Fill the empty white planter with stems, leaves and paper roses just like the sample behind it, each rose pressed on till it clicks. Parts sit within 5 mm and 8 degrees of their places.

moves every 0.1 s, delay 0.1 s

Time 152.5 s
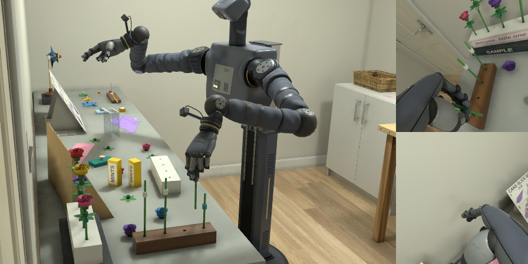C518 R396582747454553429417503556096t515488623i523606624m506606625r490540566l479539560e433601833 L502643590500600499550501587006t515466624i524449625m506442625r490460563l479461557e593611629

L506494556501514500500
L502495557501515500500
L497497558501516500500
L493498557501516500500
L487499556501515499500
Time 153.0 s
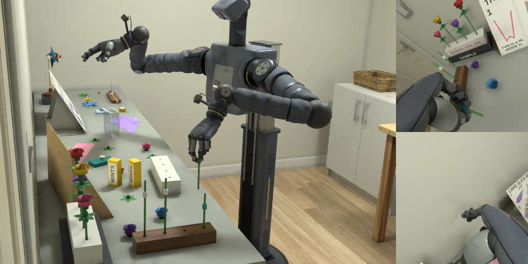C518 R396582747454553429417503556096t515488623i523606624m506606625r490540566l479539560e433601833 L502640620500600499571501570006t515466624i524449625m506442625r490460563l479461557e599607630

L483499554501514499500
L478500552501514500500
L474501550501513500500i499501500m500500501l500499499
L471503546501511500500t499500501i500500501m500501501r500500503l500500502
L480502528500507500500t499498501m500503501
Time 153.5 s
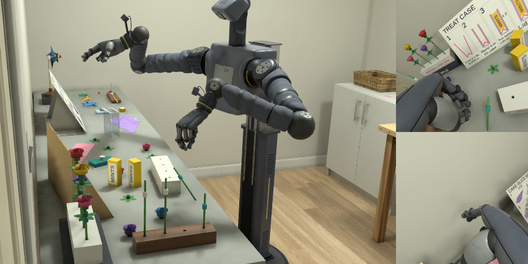C518 R396582747454553429417503556096t515488623i523606624m506606625r490540566l479539560e433601833 L490640648500600500587500550003t515464623i523450625m506443625r490460563l479460557e578620629

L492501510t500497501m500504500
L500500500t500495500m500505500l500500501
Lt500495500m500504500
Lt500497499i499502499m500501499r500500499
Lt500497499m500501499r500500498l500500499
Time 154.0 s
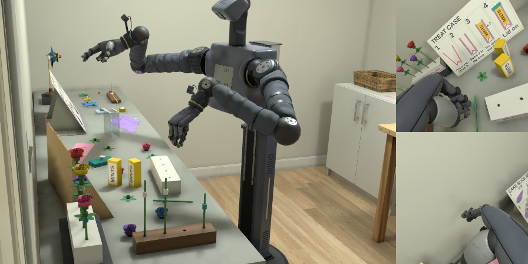C518 R396582747454553429417503556096t515488623i523606624m506606625r490540566l479539560e433601833 L486641652500600500589500546000t515459625i524449626m506449625r490460566l479461560e575621629

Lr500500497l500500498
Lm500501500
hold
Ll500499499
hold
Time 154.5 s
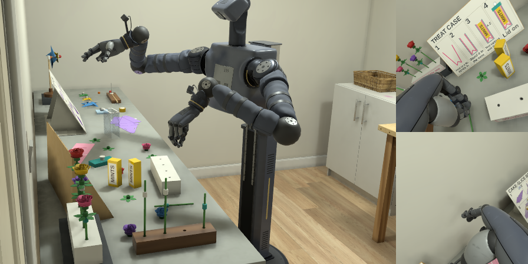C518 R396582747454553429417503556096t515488623i523606624m506606625r490540566l479539560e433601833 L486641652500600500589500546000t515459624i523450625m506448625r491460563l479461558e575621629

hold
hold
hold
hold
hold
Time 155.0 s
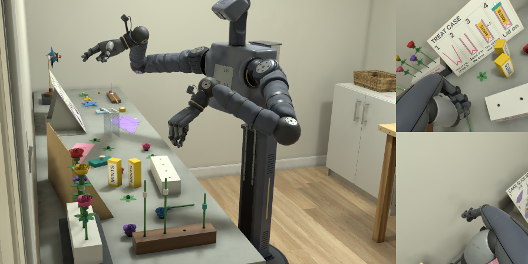C518 R396582747454553429417503556096t515488623i523606624m506606625r490540566l479539560e433601833 L486641652500600500589500546000t515459624i523450625m506448625r491460563l478460557e575621629

hold
hold
hold
Lt500499500i500499500
Lt500509502i502487503m500504497
Lt500528503i501470504m499513477
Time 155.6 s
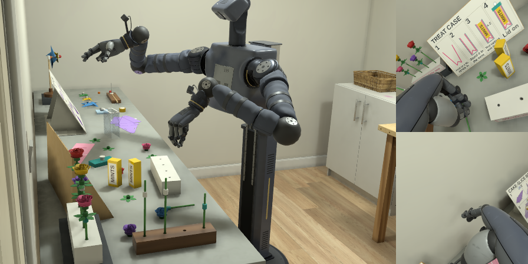C518 R396582747454553429417503556096t515488623i523606624m506606625r490540566l479539560e433601833 L486641652500600500589500546000t515461625i524446626m506449624r491460563l478460557e575621629

Lt499540501i495457500m499512461r500500502l501501501
Lt501541497i491460495m500503459l500500502
Lt501528496m501497476l500500502
Lt501515497i495488497m501497491r499500501l500500502
Li498496499m501498497
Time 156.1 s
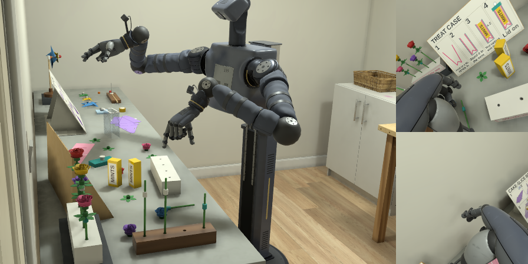C518 R396582747454553429417503556096t515488623i523606624m506606625r490540566l479539560e433601833 L486641652500600500589500546068t515510624i516396624m506459577r490460565l478460559e575621629

Lm500498497r500500501
Lt500501500
Lm500499499
L500502498500502500500t500493501i500507502
L501507494500505500500t500486502i500511502
L502512490500510500500t500485501i500512501
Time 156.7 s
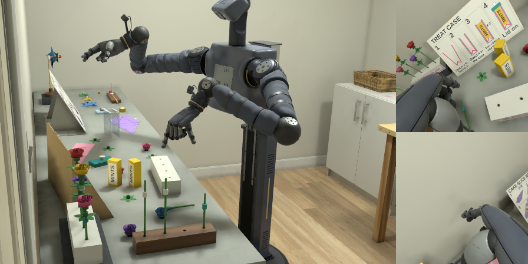C518 R396582747454553429417503556096t515488623i523606624m506606625r490540566l479539560e433601833 L486641652500600500589500546070t515511623i515396624m506456574r490460566l479461560e576621629

L503515488499515500500i500512495
L503516487499517500500i500510490
L502515488500518501500i501512483
L502514489500518501500t500501497i501510487
L502513489500518500500t500496493i501510492
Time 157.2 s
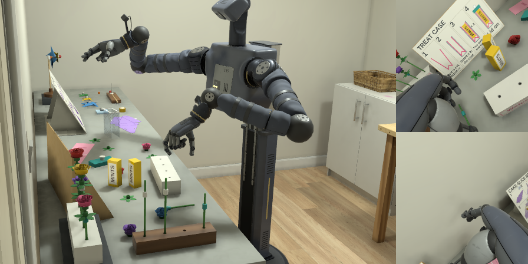C518 R396582747454553429417503556096t515488623i523606624m506606625r490540566l479539560e433601833 L487650646500600499599500517042t515496625i516421612m506456575r490460566l479461560e588617630

L502513490500518500500t501490485i501510498
L502513490499518501500t500489484i501512500
L502512490499519500500t500490488i500505500
L502511491499519500500t501491495i501505500
L501511492500518501500t501489499
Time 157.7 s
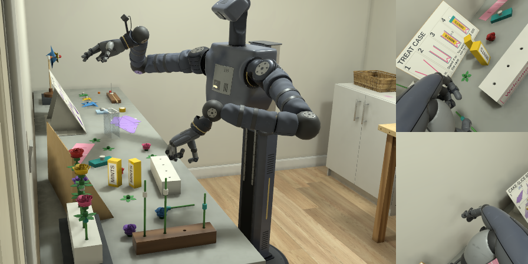C518 R396582747454553429417503556096t515488623i523606624m506606625r490540566l479539560e433601833 L489656640499600498599500483022t516482607i517434608m506456575r490460566l479461560e591616630

L502512492500518501500t501490500
L502512491499518500500t500499500i500502500
L502512491499519500500t500504499m500500498r500500498l500500498
L501512492499519500500t500499500i499500500m500500499r499500500l501500500
L501512492499518500500i500499500m500500501
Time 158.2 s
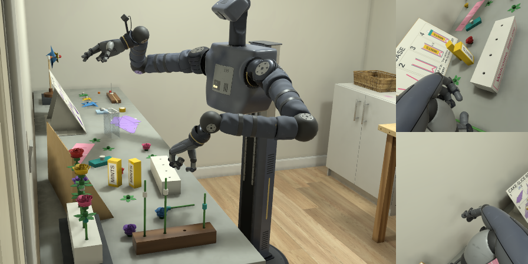C518 R396582747454553429417503556096t515488623i523606624m506606625r490540566l479539560e433601833 L490663635498600498587501451014t517476606i518437608m506456573r490460565l479461559e588619630

L502513491499518500500m500500501r500500501l500500501
L502513491500519500500t500500499i500501499
L502514491500519500500t500500499m500500498r500500499l500500499
L501515491499518500500i500501500m500500499r500500499
L501516490499518500500t500499500m500500499r500500499
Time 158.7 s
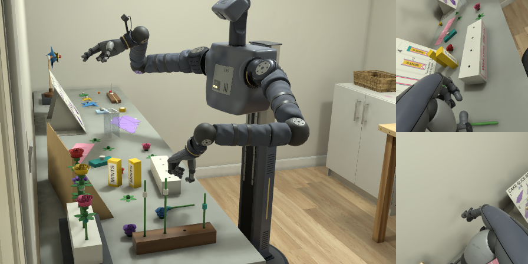C518 R396582747454553429417503556096t515488623i523606624m506606625r490540566l479539560e433601833 L491669631497600499568501427011t517472606i518437607m506456574r490460566l478461560e582622630

L502518490499518500500m500500499r500500498l500500499
L502518491499516500500t501498500i500499500m500500501r500500501l500500501
L501516494499513500500
L501512497500508500500
L501506498500503500500
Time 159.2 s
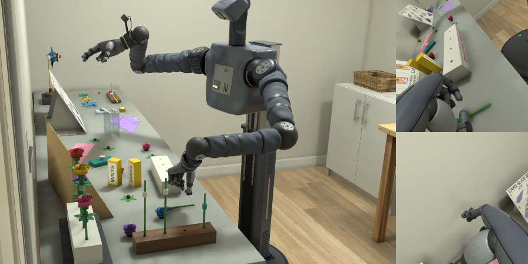C518 R396582747454553429417503556096t515488623i523606624m506606625r490540566l479539560e433601833 L491679627496600498542500409009t518470606i518437608m506456574r490460566l478461560e572626631

hold
hold
hold
hold
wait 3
L500508500
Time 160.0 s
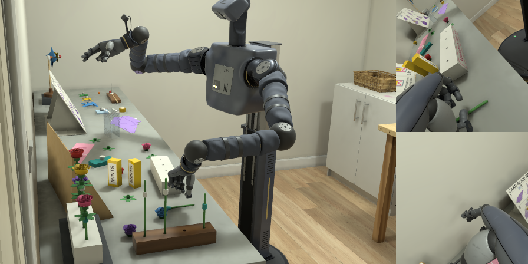C518 R396582747454553429417503556096t515488623i523606624m506606625r490540566l479539560e433601833 L492680626496600498541500409008t518470606i518436608m506456574r490460566l478461560e572626631

L499515501
L499519501
L499519500
L499516500
L499512501
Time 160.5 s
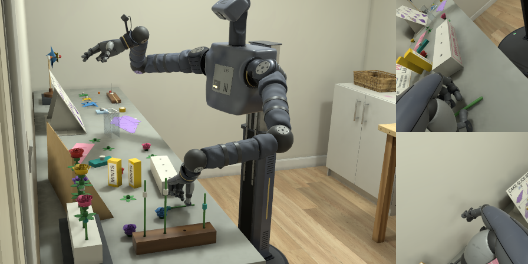C518 R396582747454553429417503556096t515488623i523606624m506606625r490540566l479539560e433601833 L491689626496600498541500409008t518470606i518436608m506456574r490460566l478461560e570630633

L500508501
L500505500
hold
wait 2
Lt499495500i500505500
hold
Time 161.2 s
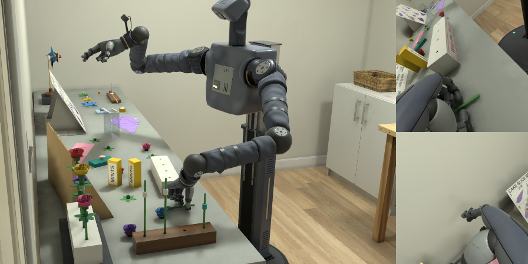C518 R396582747454553429417503556096t515488623i523606624m506606625r490540566l479539560e433601833 L491691626496600498541500409008t518470606i518437608m506456574r490460566l478461560e570631634

Lt500496500i501505500
Li500505500
Lt500499500i500505500
Lt500499500i501505500
Lt500498500i501505500
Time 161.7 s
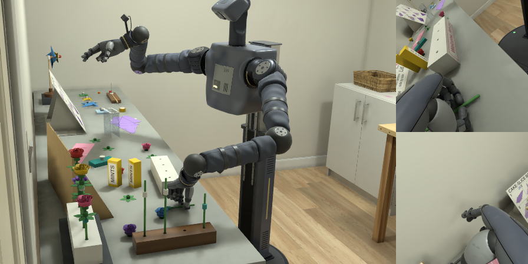C518 R396582747454553429417503556096t515488623i523606624m506606625r490540566l479539560e433601833 L491691626496600498541500409000t517464606i519445608m506456574r490460566l478461560e570631634

Lt500497501
L500501500t500501500i500501500
L500502500t500499498i500502498m500500499r500500499l501500499
Lt500497497i500504497m500500497r500500497l501500497
L500502500
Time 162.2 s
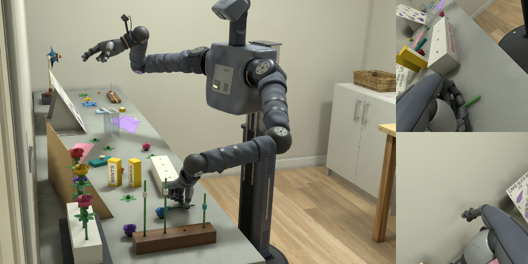C518 R396582747454553429417503556096t515488623i523606624m506606625r490540566l479539560e433601833 L491691627496600498541500409000t517464606i519448608m506456573r490460566l479461559e570631634

L500502500t501496499m500500497r500500497l501500497
Lm500500497r500500497l500500498
Lm500500497l500500498
Lm500500497r500500497l500500498
hold
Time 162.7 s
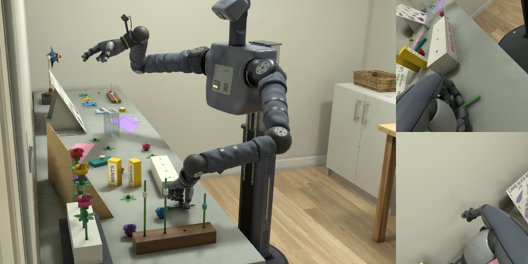C518 R396582747454553429417503556096t515488623i523606624m506606625r490540566l479539560e433601833 L491691627496600498541500409000t518463605i519448607m507456569r490460561l479461555e569631634

Lm500500497r500499498l500499498
hold
L501501500
Lm500499499r500499499l500499499
hold
L500501500
Lr499499499
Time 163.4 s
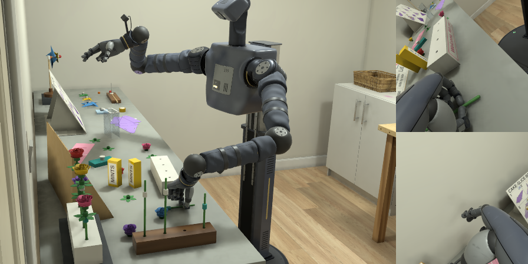C518 R396582747454553429417503556096t515488623i523606624m506606625r490540566l479539560e433601833 L491691627496600498541500409000t518463606i519448607m507455564r490458558l478459552e570631634

hold
Rt500508501i500489501m500492500 L500500500
Rt500512501i500485501m500488500 L500499500
Rt500512501i501487500m500488500 L500493500
Rt500512500i501489500m500488500 L500483500
Rt500513500i500488500m500488500 L497475499
Rt500512500i500489500m500488500 L492471499
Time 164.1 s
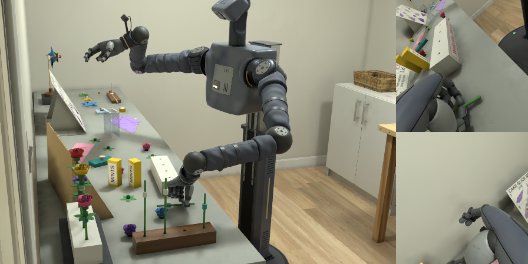C518 R395582747454553429417503556073t515502624i524589625m506592625r490540566l479539560e433601833 L491688626496600498541500409000t518463606i519448608m507455564r490458557l478459552e570630633

R500501494501498500500t500505500i500495500m500494500 L483468499
R501504482503496501500t500504500i500498500m500495500 L474465500
R503507470505492502500t500503500i500499500m500496500 L467465501
R505510459507488503500t500499500m500499500 L462467505
R508511456508485504500t500508499i500495499m500496499r500500499l500500499 L463469511
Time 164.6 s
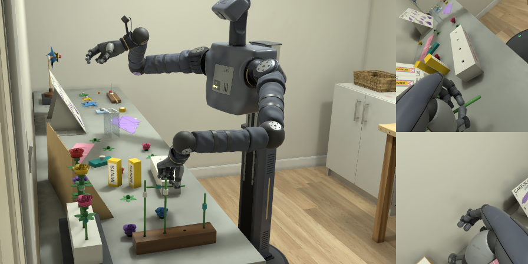C518 R397584740458555428414499550050t515514624i524578625m506579625r490540566l479539560e430602828 L480671626496600498541500409000t518463606i519448608m507455564r489458557l478459552e561625631

R510510458509484505500t500502500i500499500m500499500r500499500e492502478 L468471517
R511509462509484505500t500508499i500497500m500495499r500500499 L477477519499500502500
R512508466509484504500t500498500i500502500m500501500r499500500 L487485517498500505500
R513508468509484504500i500502500 L494491514496500509500e511501497
R514508468509484504500r500500501l500500501 L499494512495500513500
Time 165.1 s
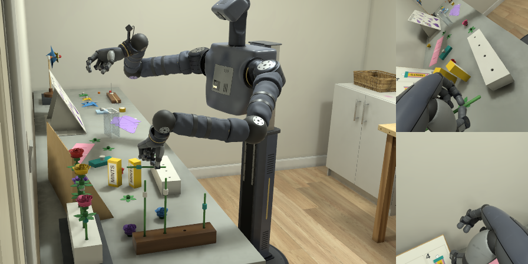C518 R404590717475565428403484519043t515518624i524576625m506576625r490540566l479539559e426604814 L465657634492600496541500409000t518463606i519448608m507455564r489458557l478459552e550621632

R514508470509484504500 L501494513494500516500
R514508472509484504500 L502495513494500518500
R514508473509484504500 L502496512493500518500
R515508474509484504500e497496486 L503498511493500518500
R515508475509485505500e497494486 L504498511493500518500
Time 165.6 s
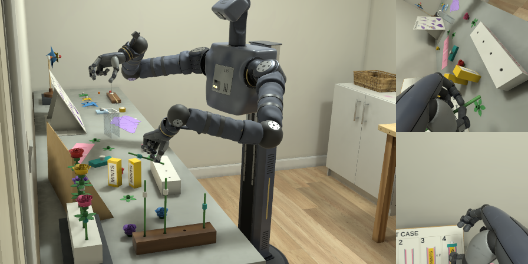C518 R412594703489574434403476490047t515516624i524578625m506578625r490540567l479539560e425604806 L464654640466593484541499409000t518463606i519448608m507455564r489458557l478459552e563625631

R516508475509485505500 L504499510494501518500
R517507475509484504500 L504499510494501517500
R517508476509484504500 L504500510493500517500
R518508477509484504500 L504501510493500518500
R519508478509484504500 L505501510493500518500
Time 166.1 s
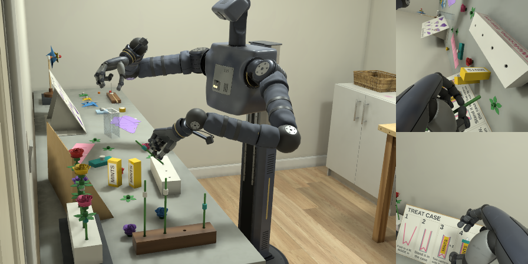C518 R422600689500585447415472455047t515516624i524578625m506578625r490540567l479539560e424601795 L464653645437572471541499409000t518463606i519448608m507455564r489458557l478459552e581630634

R520508478509484504500 L506501510493500518500
R520508478509485504500 L505501510493500518500
R521508478509485504500 L505502510493500518500
R522509478509484504500e501491479 L505502510493500518500
R524509478509484504500 L506503510493500517500
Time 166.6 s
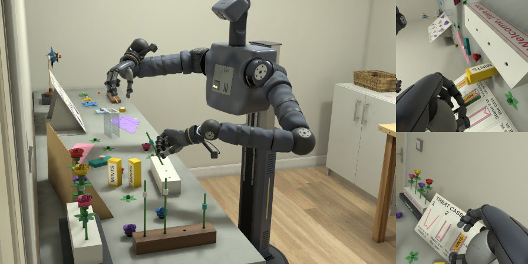C518 R433604679505592462432476431047t515516624i524578625m506578625r490540567l479539560e425599785 L466652650419546464541500409000t518463606i519448608m507455564r489458557l478459552e592633638

R525509479509484504500 L506503511493501517500
R525509481508485504500 L505504511494501516500e512507509
R523509483507487503500 L504504509495500515500e512526525
R522508485507489503500 L504504509495500513500e512542541
R526509484507488504500 L505504508494500512500e510544549
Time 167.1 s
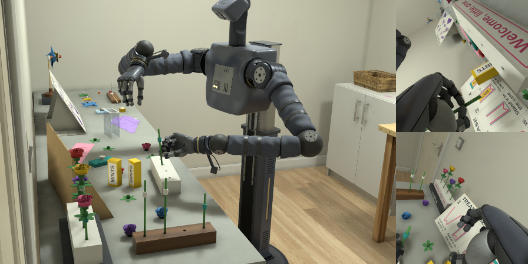C518 R447610669506598480458485411047t515516624i524578625m506578625r490540567l479539560e428594770 L468653656409513460540501408000t518463606i519448608m507455564r489458557l478459552e601643650

R532512482508486504500 L505506506495500510500e506539550
R537514480509485504500 L504505503497500507500e503525537
R541517480509484504500 Le501511516
R536517484507487503500
R527516490505491502500 Lt499497498i501504498
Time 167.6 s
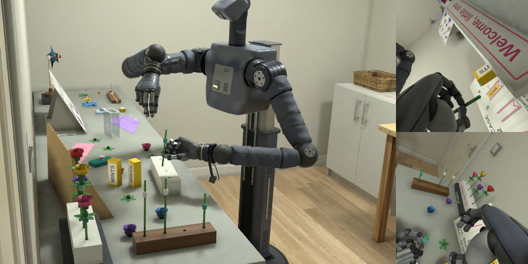C518 R466617660501600497484497401047t515516624i524578625m506578625r490540567l479539560e435593754 L470655658408500460540500408000t518463606i519448608m507455564r489458557l478459552e602654665

R515510496
R506504499
R501500500500500500500
hold
L500500500
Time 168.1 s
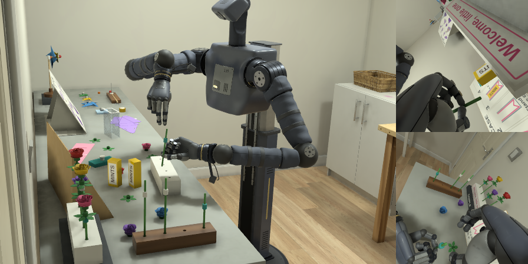C518 R472621659500600500490500401047t515516624i524578625m506578625r490540567l479539560e437593752 L470654658408500460540500408000t517463606i519448608m507455564r489458557l478459552e602654665

L500500501501500499500
L500499501502500497500
L500499501503500496500
L500499501504500495500
L500499501504500495500
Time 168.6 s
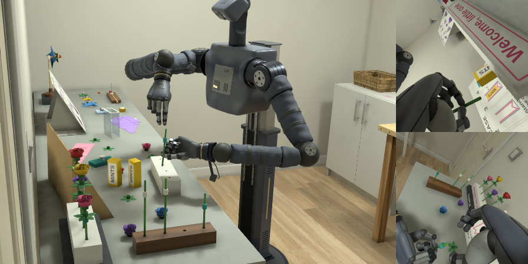C518 R472621659500600500490500401047t515516624i524578625m506578625r490540567l479539560e437593752 L470655658409505460540502408000t517463606i519448608m507455564r489458557l478459552e602649659

L500499501503500495500
L500499501503500496500
L500499501503500497500
hold
hold
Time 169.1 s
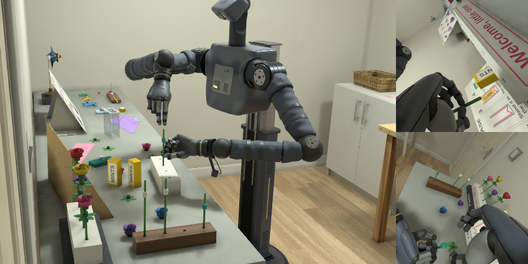C518 R472621659500600500490500401047t515516624i524578625m506578625r490540567l479539560e437593752 L470655659409514460541504409000t517463606i519448608m507455564r489458557l478459552e602642650

hold
R500508501t500505500i500495500m500496500
R500518500
R499526500t500505500i500495500m500496500 L500500500
R499528500t500504500i500496500m500496500
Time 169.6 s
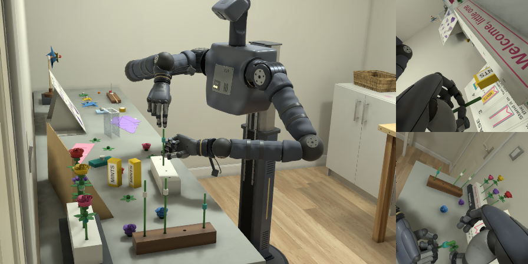C518 R472626658500600500490500401039t515520624i524573625m506574625r490540567l479539560e437597752 L470655659409514460541504409000t517463606i519448608m507455564r489458557l478459552e602642650

R500527500i500496500m500496500
R501524501t500503500i500496500m500496500
R500517501t500503500i500496500m500496500
R500510500t500503500i500496500m500496500
R500505500t500503500i500496500m500496500
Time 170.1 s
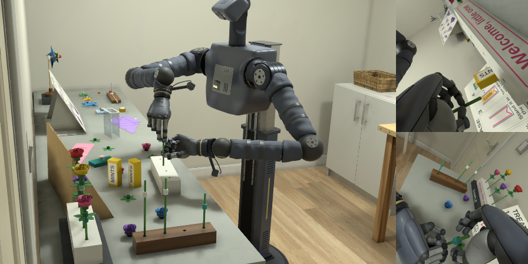C518 R472638659500600500490500401028t515524624i524567625m506568625r490540567l479539560e437604754 L470655659409514460541504409000t517463606i519448608m507455564r489458557l478459552e602642650

Rt500504500i500496500m500496500
Ri500496500m500496500
Rt500504500i500495500m500496500
Rt500504500i500495500m500496500 Lt501497499
Rt500504500i500495500m500496500
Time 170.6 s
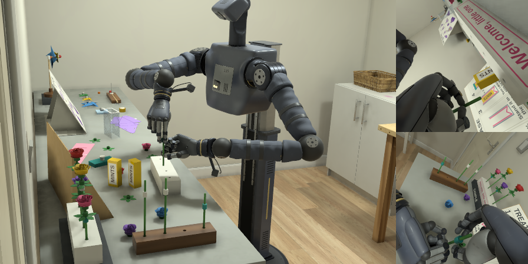C518 R472639659500600500490500401018t515529624i524561625m506563625r490540567l479539560e437604754 L470655659409514460541504409000t517463606i519448608m507455564r489458557l478459552e602642650

Rt499504500i500495500m500496500
Rt499504500i500495500m500496500
Rt500504500m500496500
Rt500499500i499500499m500496500
Rm500498500
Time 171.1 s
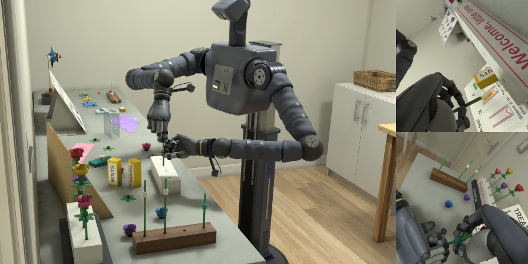C518 R472639659500600500490500401007t515533625i524555626m506556625r490540567l479539560e437604754 L470655659409514460541504409000t517463606i519448608m507455564r489458557l478459552e602642650

Rt501504499i499497499m500500499r500500499l500500499
Rm500501500r500500498l500500498 Lt500497499i500503498
Rt500505499r500500497 L501500500t500499500i500501500
Rl501500498 L503499501t500501500i500499500
Rm500499499 L511498505t500503500i500498500
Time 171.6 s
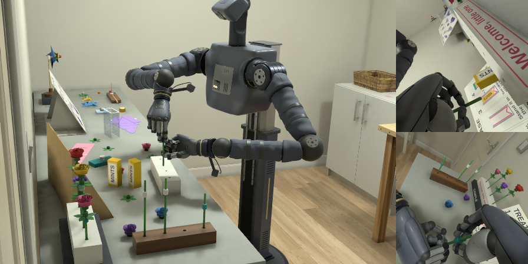C518 R472639659500600500490500401007t515533624i524555626m506557625r490540564l478539558e437604754 L470655659409514460541504409000t517464606i519448608m507455564r489458557l478459552e602642650

L521496508t500504501i500496500
L532495512t500506500i499491500m500500502r500500501l500501501
L537493514500499500500t499512501i498484500m500501505r500500502l500501504
L528489507502498499500t498519503i497479499m500501507r500502506
L515486495504497498500t498513502l500500503
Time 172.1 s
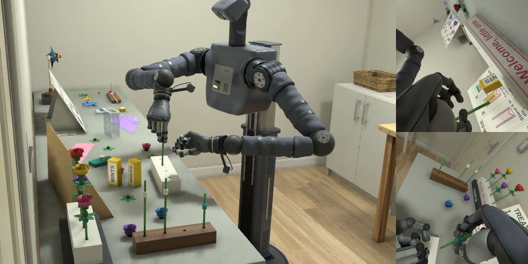C518 R472639659500600500490500401007t514534624i524555626m506556625r490540564l479539557e437604754 L484652665410515460541505409014t517474607i518434608m507456568r490458559l478460555e616635654

L507484479507494496500t499506499m500500504r500500503
L505483468510491494500m500500503r500500502l501500502
L505484464512490493500r500500502e498444471
L506487466513489493500e499452481
L506489469513489493500r500500502l500501501e498454485
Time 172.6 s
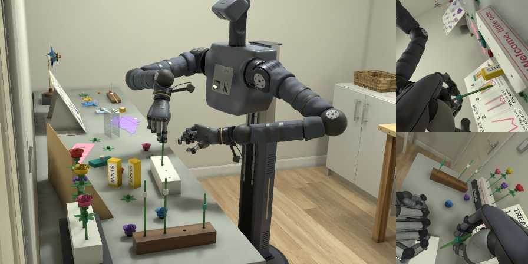C518 R472639658500600500490500401007t514534624i524555626m506556625r490540564l479539557e437604754 L489645652416528453552514416030t516484607i516422607m507456574r490460564l478460558e617614642

L506491470513489492500e495450486
L505492470513488492500e485438485
L503493472512489493500l501500501e479434486
L503492473512489493500e482444493
L504493474513489493500
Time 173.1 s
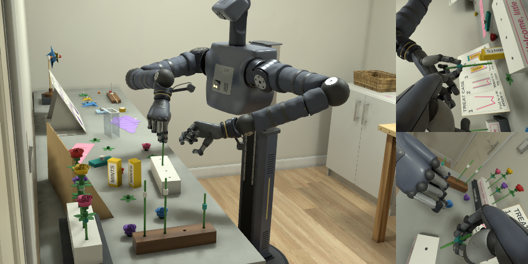C518 R472639658500600500490500401007t514534624i524555626m506556625r490540564l479539557e437604754 L493641635434553447572525435030t516484607i516422607m507456574r490460566l478461559e610580633

L504493473513489493500
L504493473513489493500
L504494473513489492500
L504495474513489492500
L503494474512489492500
